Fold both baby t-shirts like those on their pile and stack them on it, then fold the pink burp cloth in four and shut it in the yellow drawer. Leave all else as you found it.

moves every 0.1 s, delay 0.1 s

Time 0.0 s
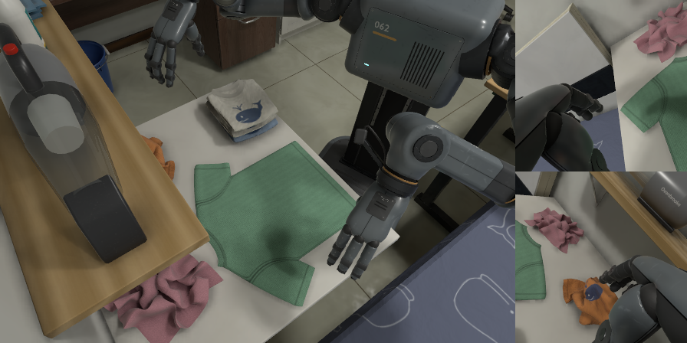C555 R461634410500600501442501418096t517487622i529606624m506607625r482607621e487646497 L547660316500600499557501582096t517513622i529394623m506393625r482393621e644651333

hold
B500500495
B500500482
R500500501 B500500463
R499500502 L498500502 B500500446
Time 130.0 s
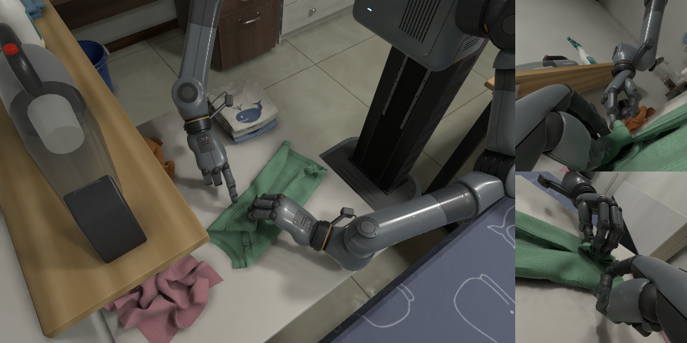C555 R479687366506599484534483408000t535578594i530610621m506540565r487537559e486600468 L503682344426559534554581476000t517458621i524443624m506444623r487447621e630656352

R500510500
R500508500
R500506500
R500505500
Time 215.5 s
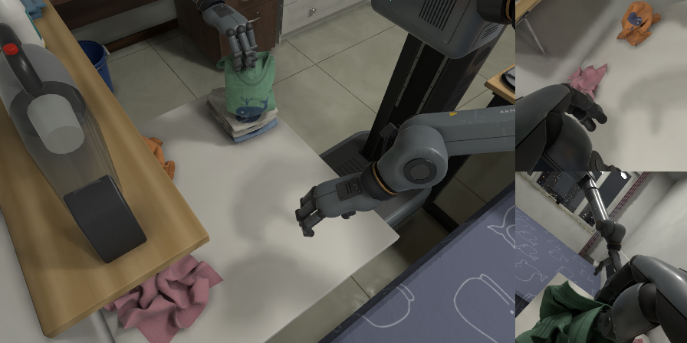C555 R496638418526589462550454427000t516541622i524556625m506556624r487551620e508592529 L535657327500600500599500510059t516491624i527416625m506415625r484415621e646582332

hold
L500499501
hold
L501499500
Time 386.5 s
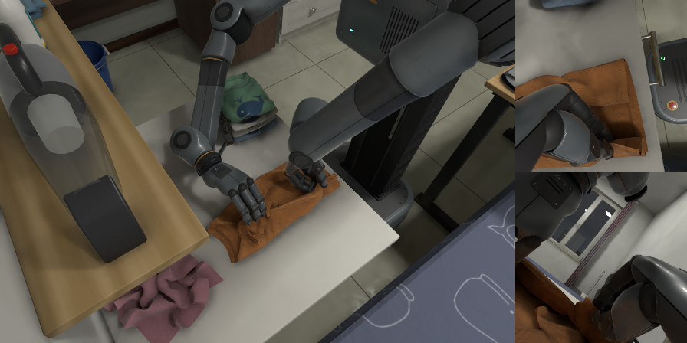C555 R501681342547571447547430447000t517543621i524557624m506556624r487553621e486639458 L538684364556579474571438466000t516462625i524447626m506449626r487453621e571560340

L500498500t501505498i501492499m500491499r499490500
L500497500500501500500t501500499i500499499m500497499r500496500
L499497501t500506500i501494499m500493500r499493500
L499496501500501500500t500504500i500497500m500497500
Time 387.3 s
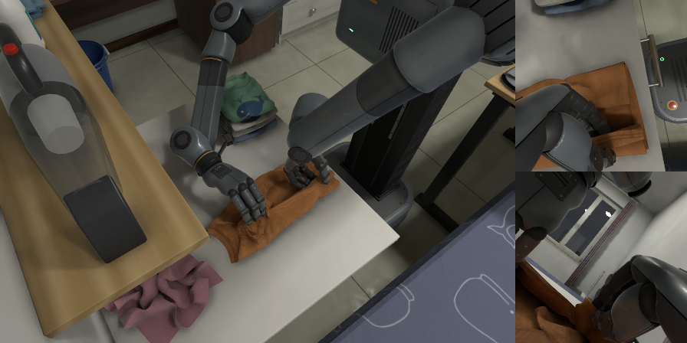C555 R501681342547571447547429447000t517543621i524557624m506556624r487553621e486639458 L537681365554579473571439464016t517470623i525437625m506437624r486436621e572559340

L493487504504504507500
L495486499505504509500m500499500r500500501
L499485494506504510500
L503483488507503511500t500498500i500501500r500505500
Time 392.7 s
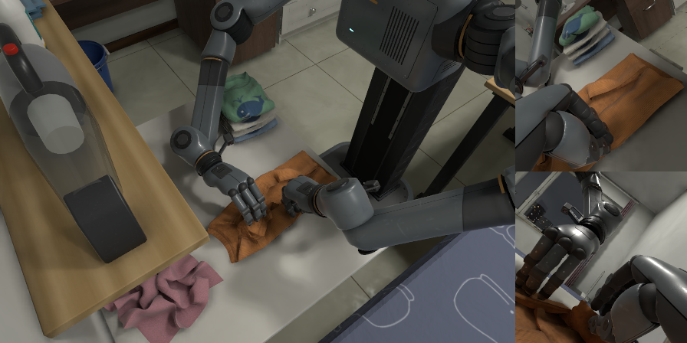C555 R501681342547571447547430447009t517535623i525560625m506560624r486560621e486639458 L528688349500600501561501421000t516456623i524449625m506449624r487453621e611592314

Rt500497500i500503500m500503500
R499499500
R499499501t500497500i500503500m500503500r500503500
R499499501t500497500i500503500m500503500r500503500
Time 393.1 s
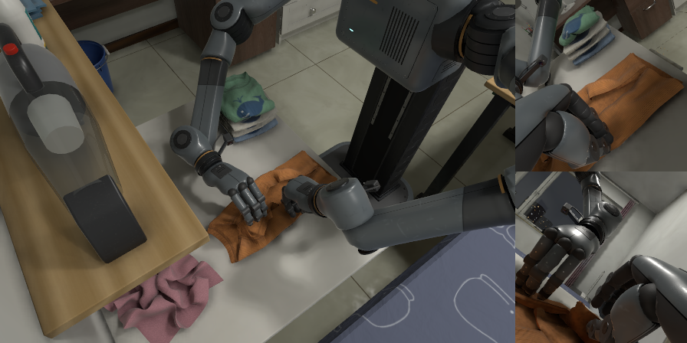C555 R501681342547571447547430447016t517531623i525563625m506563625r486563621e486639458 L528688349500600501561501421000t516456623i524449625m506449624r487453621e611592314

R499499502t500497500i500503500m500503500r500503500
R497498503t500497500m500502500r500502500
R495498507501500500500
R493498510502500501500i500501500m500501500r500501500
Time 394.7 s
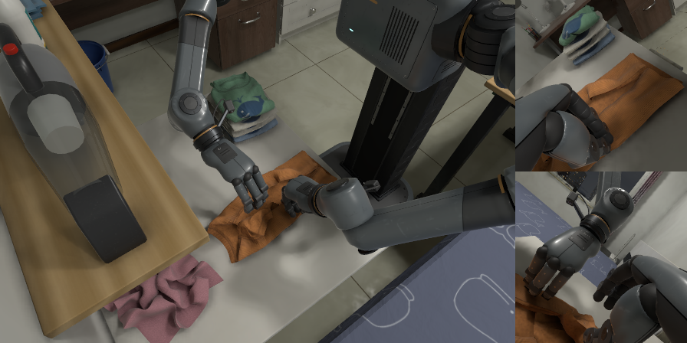C555 R498668346522594475562467429036t517521623i526573625m506573625r485573621e477610457 L528688349500600501561501421000t516456623i524449625m506449624r487453621e611592314

R502491496508500507500
hold
R499500500500500500500
hold
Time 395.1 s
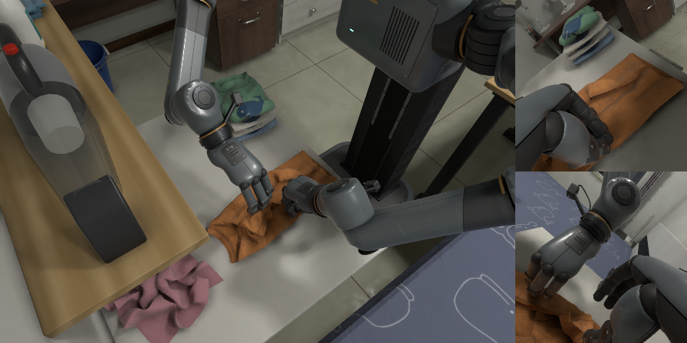C555 R499665345511599487565483426038t517520623i526574625m506574625r485574621e479599450 L528688349499600501561501421000t515456623i524449625m506449623r487453621e611592314

R501501498500500501500i500501500
R504504494503498503500
R508506490506495505500t500499500m500501500
R510507488507494507500
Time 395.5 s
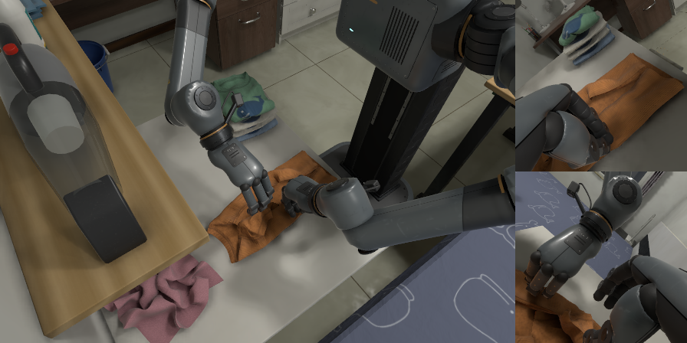C555 R499665344510599489566485427038t517520623i526574625m506574625r485574621e480598448 L528688349500600501561501421000t515456623i524449625m506449623r487453621e611592314

R510508488507495507500
R508508490507496507500
R507508491506496506500r500501500
R507509492505496506500
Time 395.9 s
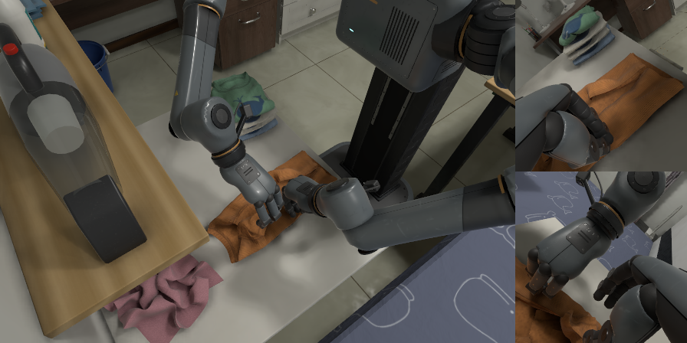C555 R503669340500600500573500431039t517519623i526574625m506575625r485574621e485596437 L528688349500600501561501421000t515456623i524449625m506449623r487453621e611592314

R506510493505497506500
R504510495504498505500
R503510497504499505500
R502512498504500504500
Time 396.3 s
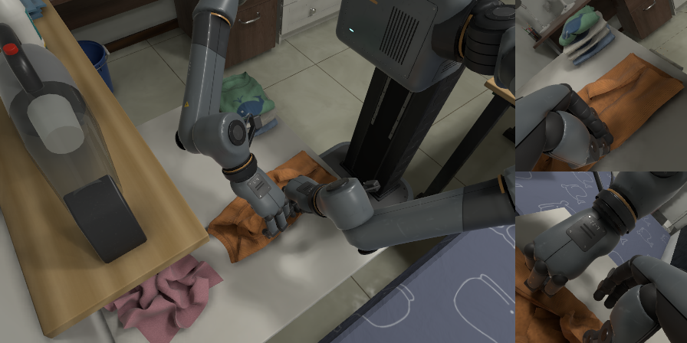C555 R505673337492599507575511435039t517519623i526574625m506575625r485575621e491596429 L528688349500600501561501421000t515456623i524449625m506449623r487453621e611592314

R501514499503500504500
R500516500503500504500
R501517500503500504500
R500515500503500503500
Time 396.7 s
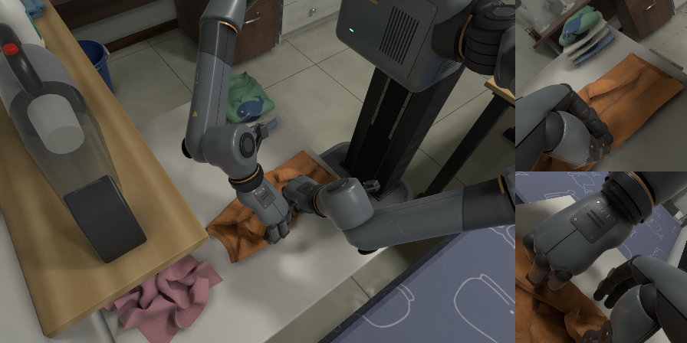C555 R506678337486598512574519436039t517519623i526574625m506575625r485575621e494597425 L528688349500600501561501421000t515456623i524449625m506449623r487453621e611592314

R500513500502500502500
R499508501501500502500
R499504502
R496501505
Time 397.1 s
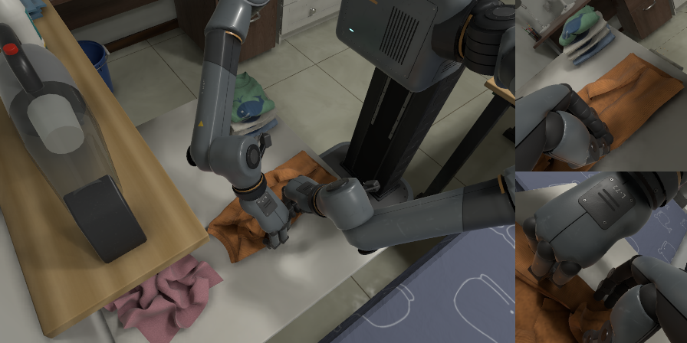C555 R506683337482597515574523436039t517519623i526574625m506575625r485575621e496599423 L528688349500600501561501421000t515456623i524449625m506449623r487453621e611592314

R493500508
R491499510
R491499510
R492496509
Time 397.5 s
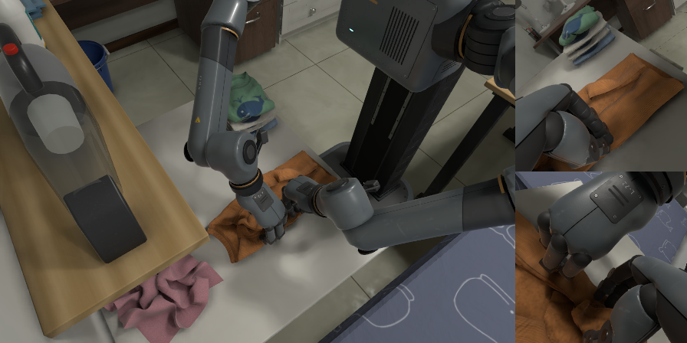C555 R503684340482597515573524437039t517519623i526575625m506575625r485575621e494598426 L528688349500600501561501421000t515456623i524449625m506449623r487453621e611592314

R493493508
R493492508
R493492509
R493493510
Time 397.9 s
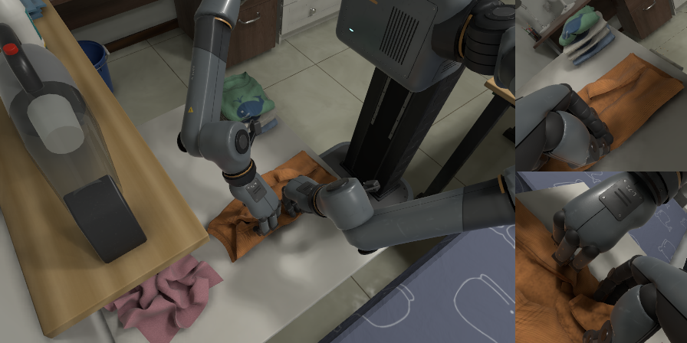C555 R500681344482597515573524437040t517519623i526575625m506575625r485575621e491595429 L528688349500600501561501421000t515456623i524449625m506449623r487453621e611592314

R492494510
R491495511
R491496511
R492498511
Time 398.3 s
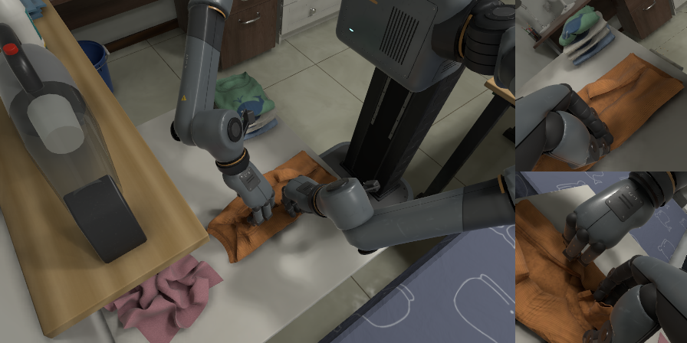C555 R497678349482597515574524437040t517519623i526575625m506575625r485575621e488592434 L528688349500600501561501421000t515456623i524449625m506449623r487453621e611592314

R492501512e496493508
R492503512e496495507
R492505511e495500508
R493506511
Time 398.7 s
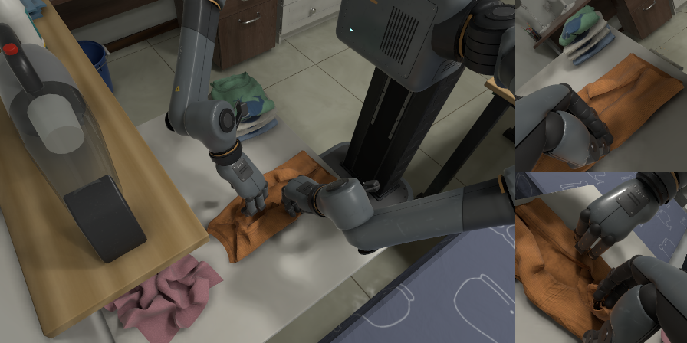C555 R494678354481597515574524437040t517519623i526575625m506575625r485575621e486590438 L528688349500600501561501421000t515456623i524449625m506449623r487453621e611592314

R493506511
R494506510
R494506509
R495506508
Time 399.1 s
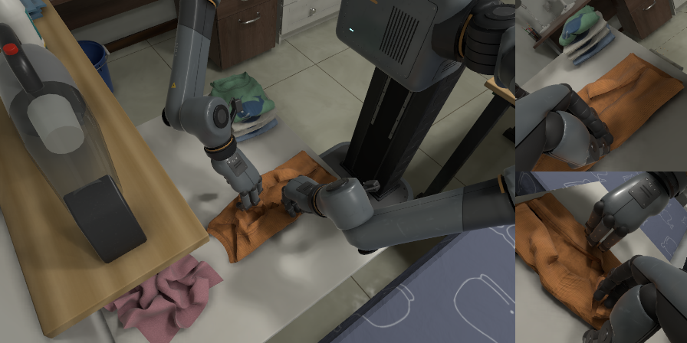C555 R491681359482597515573524437040t517519623i526575625m506575625r485575621e483590442 L528688349500600501561501421000t515456623i524449625m506449623r487453621e611592314

R495505507
R495502507
R495499506500500499500
R495496505499500498500
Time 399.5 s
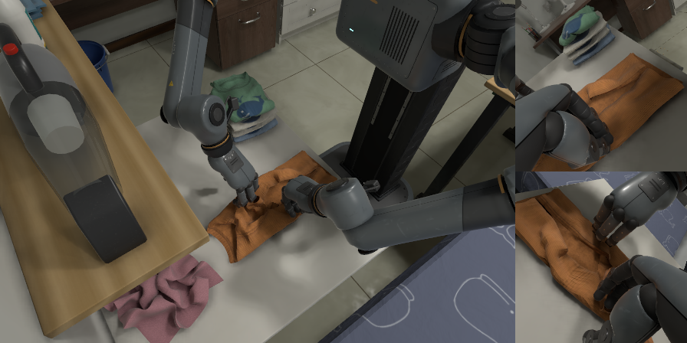C555 R489682362482597515574524437040t517519623i526575625m506575625r485575621e482591444 L528688349500600501561501421000t515456623i524449625m506449623r487453621e611592314

R495493505497500497500
R496489505496500495500
R495486505496500494500
R495483505495500494500
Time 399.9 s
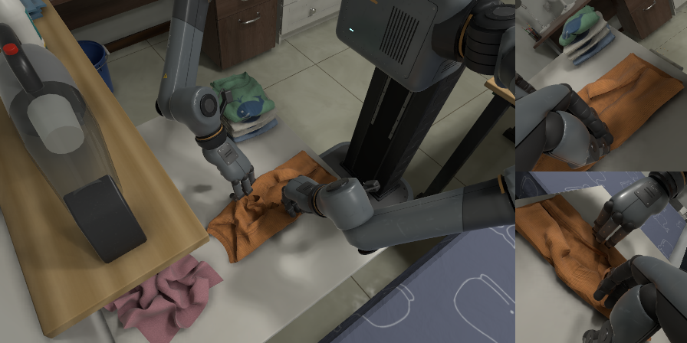C555 R487679364486598512575518436040t517519623i526575625m506575625r485575621e480591450 L528688349500600501561501421000t515456623i524449625m506449623r487453621e611592314

R496484504495500495500
R498490502497500497500
hold
hold
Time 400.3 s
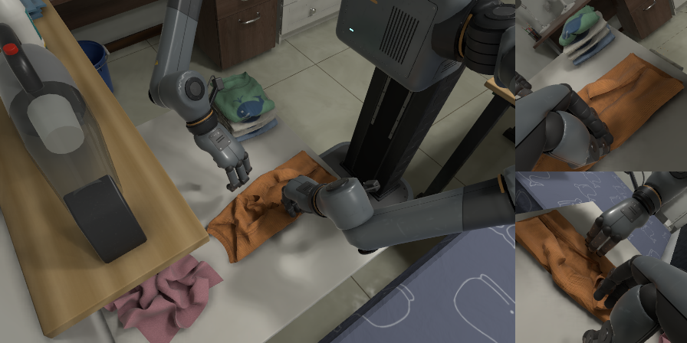C555 R486673366493600505575509435040t517519623i526575625m506575625r485575621e478591456 L528688349500600501561501421000t515456623i524449625m506449623r487453621e611592314

hold
hold
hold
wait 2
R509501490498501497500t500503500i500496500m500496500r500496500
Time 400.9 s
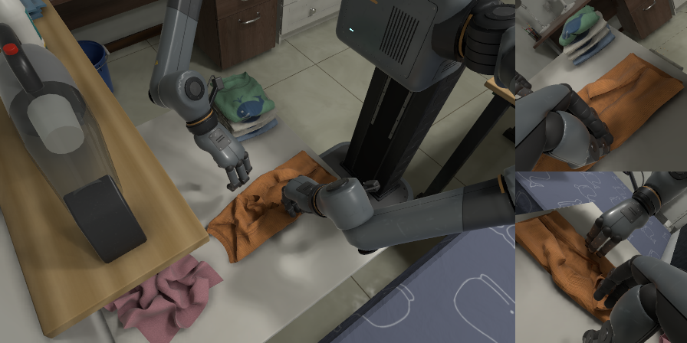C555 R486673366493600505576509435040t517519623i526575625m506575625r485575621e478591456 L528688349500600501561501421000t515456623i524449625m506449623r487453621e611592314

R518502480496502494500i500498500m500499500r501493500
R521503476495503494500t501509499i500495499m500497499
R519504478495503495500t500503500i500495500m500495500
R518505481495503495500t500503500i500495500r500495500
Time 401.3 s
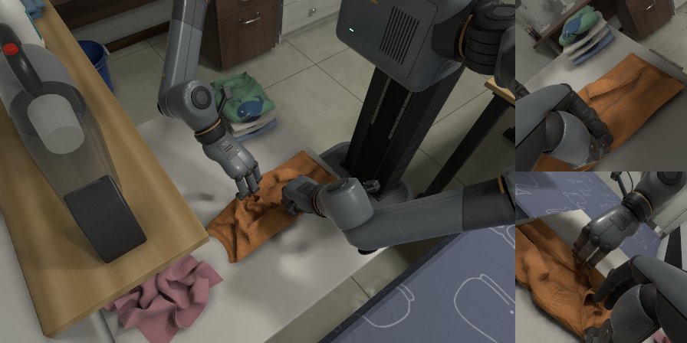C555 R493674358500600500574500432030t517525623i526570624m506572624r485569621e478594453 L528688349500600501561501421000t515456623i524449625m506449623r487453621e611592314

R516507484496503496500t500504500i500496500m500494500r500495500
R513507488497502497500t500503501i500495500m500495500r500495500
R508508493498501498500t500505500i500495500m500495500r500495500
R505511499t500503500i500495500m500495500
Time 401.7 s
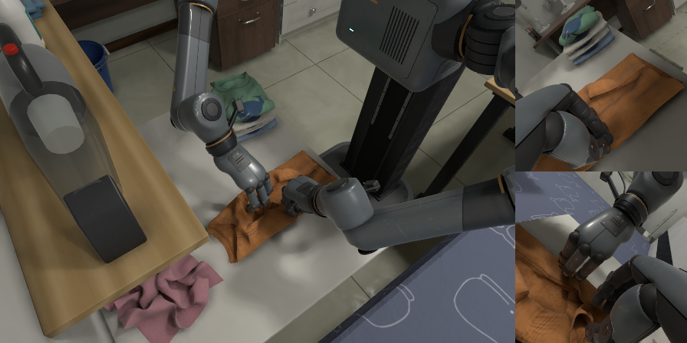C555 R500677351506600495571492430020t517528624i525564625m506565625r486563621e479599450 L528688349500600501561501421000t515456623i524449625m506449623r487453621e611592314

R502515503t500504500i500495500m500495500r500496500
R500518505t500504500m500496500
R499518506t500504500i500497500m500497500r500498500
R498514506499500499500t500501500m500499500r500497500
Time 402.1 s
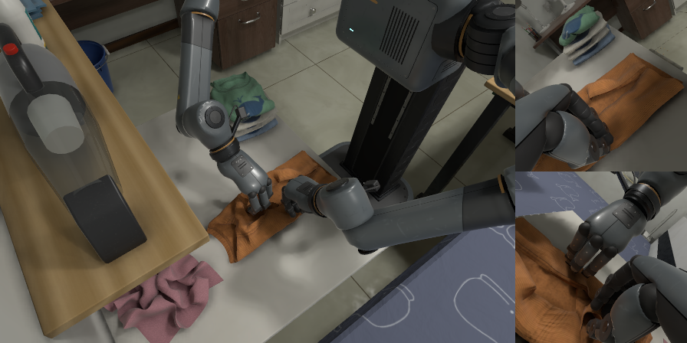C555 R501683353506600494571492430010t517533623i525559625m506559625r486559621e479603450 L528688349500600501561501421000t515456623i524449625m506449623r487453621e611592314

R497508506t500505498i500496498m500498499r501494500
R496504507498500498500t501511497i499493498m500496499r501494500
R496501507497500498500t501515495i499491497m500495498
R496499507497500497500t501512496
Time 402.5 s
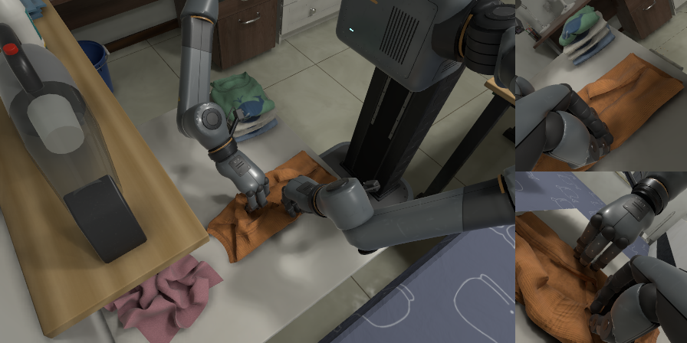C555 R500686356508599492571488430000t518540621i524553623m506556624r487553621e478606453 L528688349500600501561501421000t515456623i524449625m506449623r487453621e611592314

R497497507496500496500t501509497i500494498m500497499r500498500
R499493508495500494500t501507497
R500488508494500493500t501508497
R501485508494500493500t502509496i499492497m500498499
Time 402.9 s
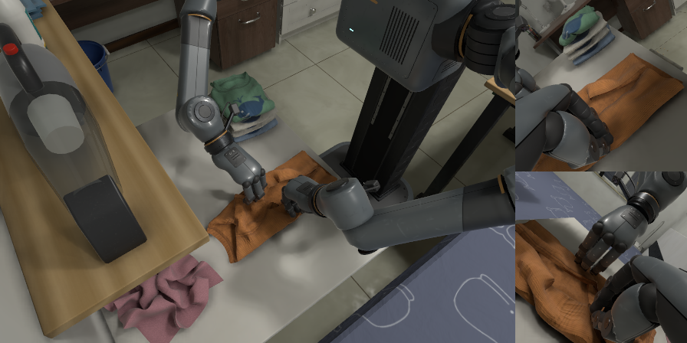C555 R499684359515598485570479431000t517543621i524553624m506553623r487551621e477609459 L528688349500600501561501421000t515456623i524449625m506449623r487453621e611592314

R502485508494500494500r500499500
R502490505496500496500t500494503i500501501m500501502r500497500
Rt500496503i500498501m500498502
Rt500498502m500498501r500502500
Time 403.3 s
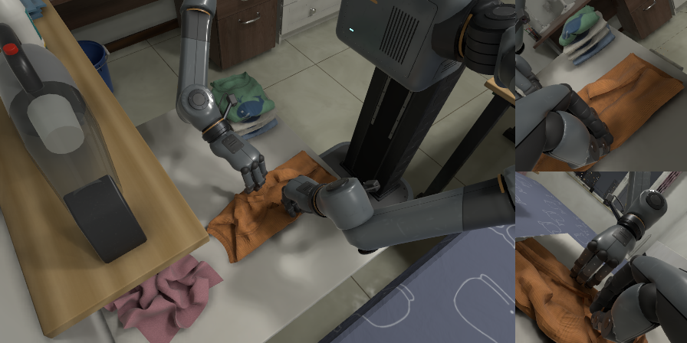C555 R500679361521595478568470433000t517542621i524553624m506553623r487550621e475611467 L528688349500600501561501421000t515456623i524449625m506449623r487453621e611592314

Rt500503501
R499499499t501506498i500496498m500498499
R500500500t502514495i499491497m500496498 L500500500
R500501500t502518493i499489496m500495498
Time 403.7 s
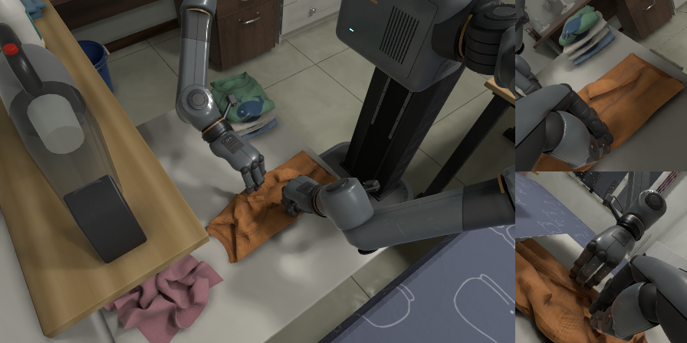C555 R500679361522595478568469433000t516541624i524552625m506551625r487551621e475611467 L528688349500600501561501421000t515456623i524449625m506449623r487453621e611592314

hold
Ri499489495
Rt502512495i499492496m500496498
hold
Rt501506497i500495498m500498499 B498500500
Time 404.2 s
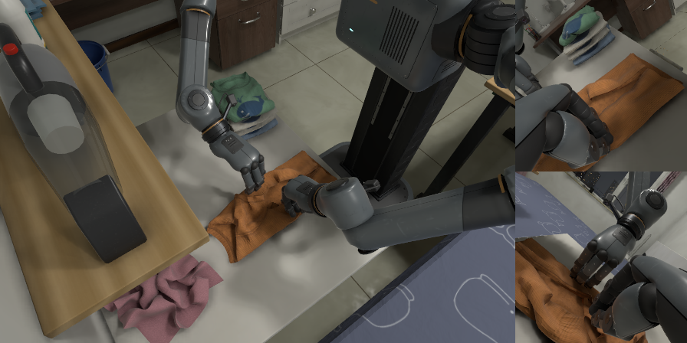C555 R500679361522595478568469433000t516543623i524551625m506551625r487551621e475611467 L528688349500600501561501421000t515456622i524449625m506449624r487453621e611592314

Rt501500499i500499500m500500499 B488500500
Rm500500499 B472500500
Rt500501499m500500501 B458500500
Rm500500501 B451500500
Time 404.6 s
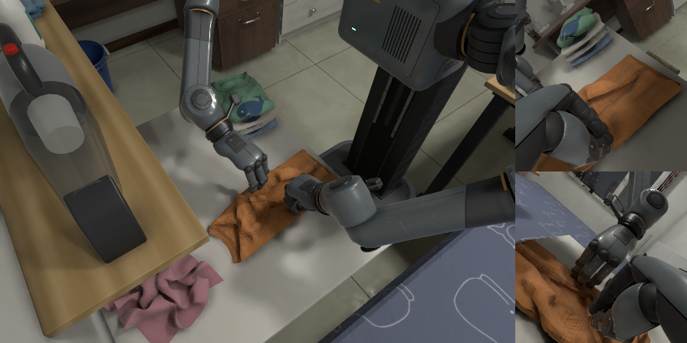C555 R503680364522595479568469433000t516541622i524552625m506551624r487551621e480611470 L531688351500600501561501421000t515456622i524449625m506449623r487453621e616592317

Rm500499500 B452500501
B461500501
B476500500
hold
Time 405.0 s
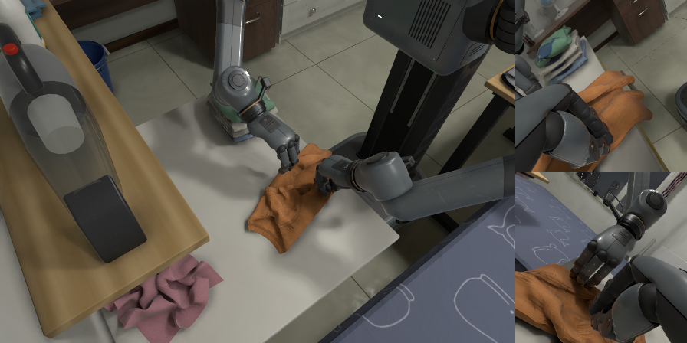C555 R521678376521595478568469433000t516541622i524552625m506551625r487551621e496611481 L549687364499600500561501421000t515455622i524449625m506449624r487453621e632592329

hold
hold
Rt501503499i500498499
Rt501503499
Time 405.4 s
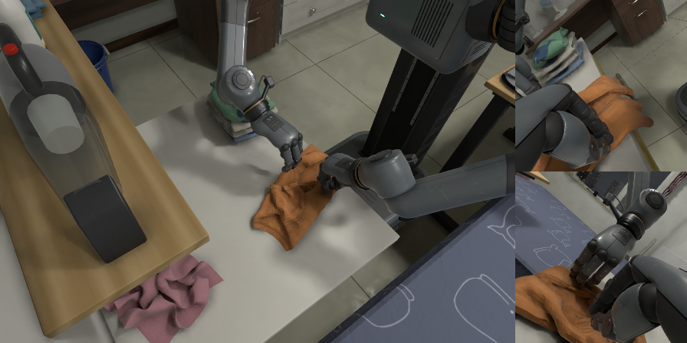C555 R522679377522595478568469433000t516541622i524552625m506551625r487551621e498611482 L550688364500600501561501421000t515456623i524449625m506449624r487453621e634592330

Rt501503500
hold
hold
hold
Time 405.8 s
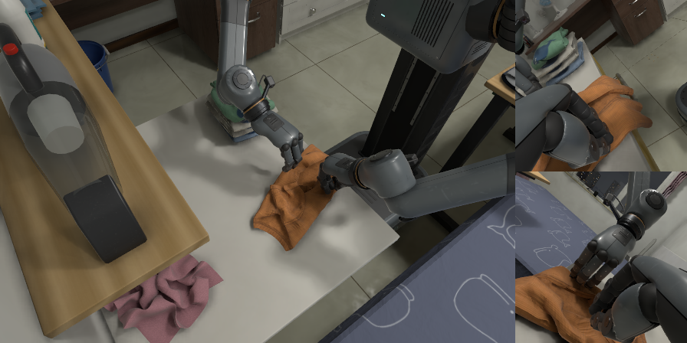C555 R522679377522595478568469433000t516541623i524552625m506551625r487551621e498611482 L550688364500600501561501421000t515456622i524449625m506449624r487453621e634592330

L500500500
hold
hold
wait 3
R501503499
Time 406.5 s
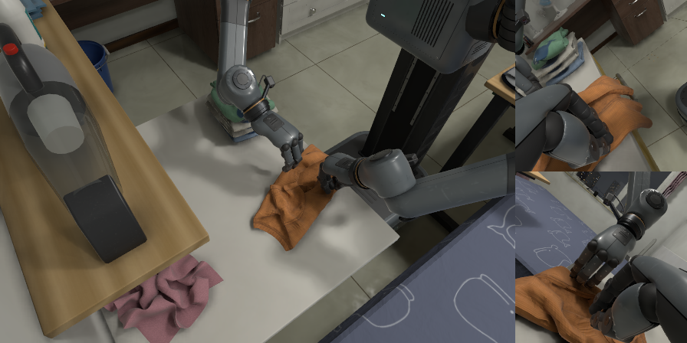C555 R522679377522595478568469433000t516541623i524552625m506551625r487551621e498611482 L550688364500600501561501421000t515456622i524449625m506449624r487453621e634592330

R503507499
R504510499
R504511499
R504512498
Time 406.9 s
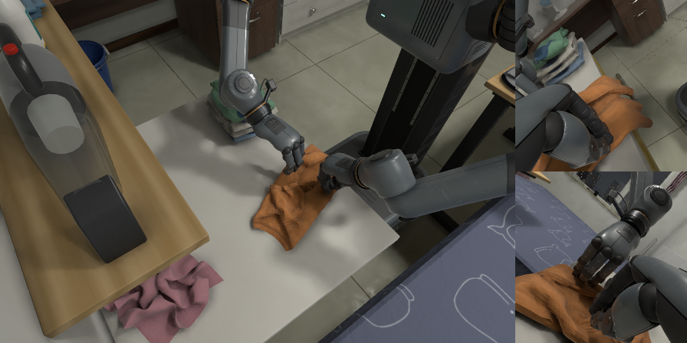C555 R523681376522595479568469433000t516541623i524552625m506551625r487551621e498613482 L550688364500600501561501421000t515456622i524449625m506449624r487453621e634592330

R504511498
R504510498
R503508499
R502505500i500497499m500498499r500498500
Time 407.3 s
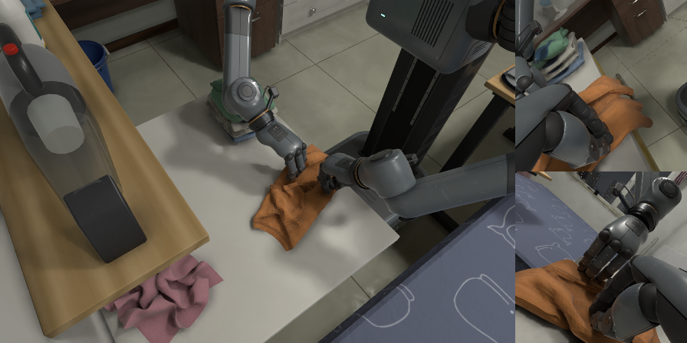C555 R525686376522595478568469433000t516541623i524552625m506551625r487551621e499616480 L550688364500600501561501421000t515456622i524449625m506449624r487453621e634592330

Rt502510497i499493498m500496499r500496499
Rt503516494i499489496m500495497
Rt503517493i499488495m500494497r500498500
hold
Rm500495498
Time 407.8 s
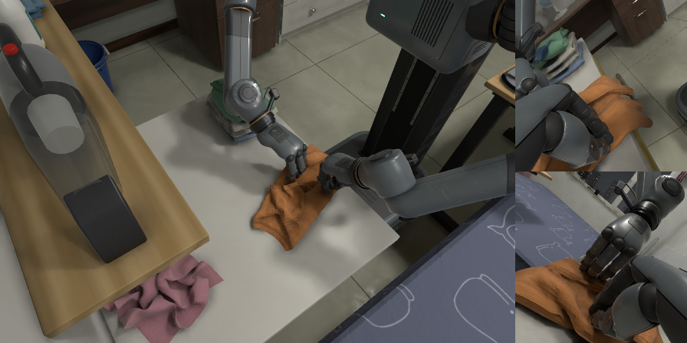C555 R525687376522595478568469433000t516543622i524551625m506550624r487548621e499617480 L550688364500600501561501421000t515456622i524449625m506449624r487453621e634592330

R500501500t503516494
R500502500
R500502500
R500501500
hold
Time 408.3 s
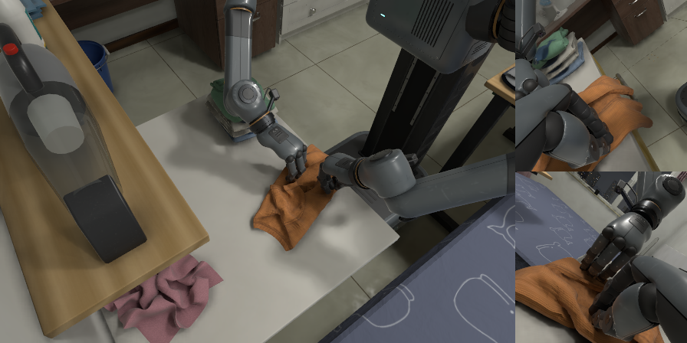C555 R525688376522595478568469433000t516543623i524551625m506550625r487548621e499617480 L550688364500600501561501421000t515456622i524449625m506449624r487453621e634592330

hold
R500502500
R500503500
hold
hold
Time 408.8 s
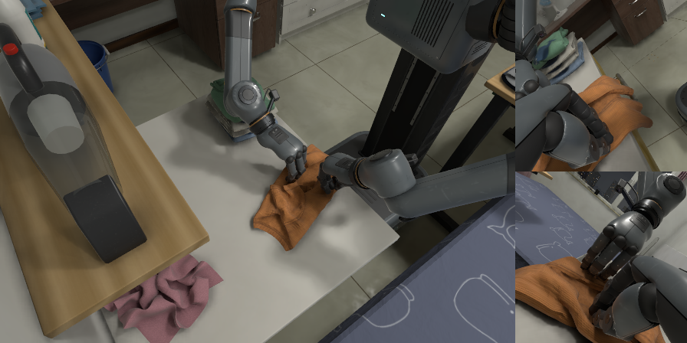C555 R525688376522595478568469433000t516544623i524551625m506550625r487548621e499617480 L550688364500600501561501421000t515456622i524449625m506449624r487453621e634592330

R500503500
R500504500
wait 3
L500498500
L500496500
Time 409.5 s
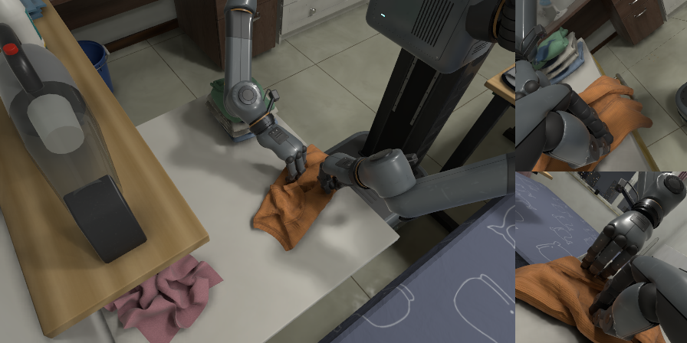C555 R525689376522595478568469433000t516544622i524551625m506550625r487548621e499618480 L550687364500600501561501421000t515456622i524449625m506449624r487453621e634592330

L500494499t503490496i499507497m500501499r500497500
L500494499501499500500t502499499i500501499m500499500r500495500
L500494499501499501500t501508501i501494500m500494501r499494499
L500493499t501506501i500497500m500497501r499494500
